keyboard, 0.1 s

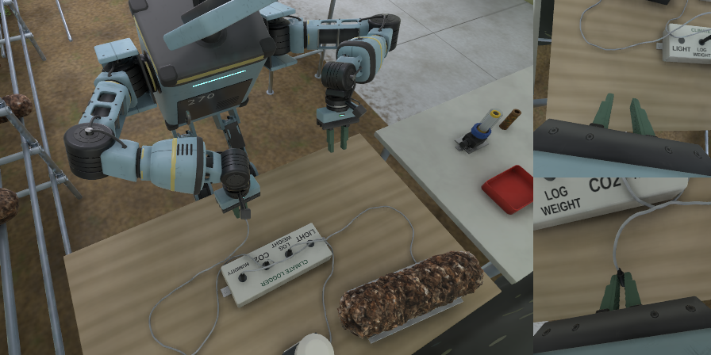R -47 837 447, 3 100 -2, -86 2 -50, 10. L 235 750 626, 13 91 -40, -95 0 -30, 30. Base. Camera 1768, 3 83 56, 100 -3 0

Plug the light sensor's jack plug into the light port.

R> d11 r6 s2 k3 l2 x10
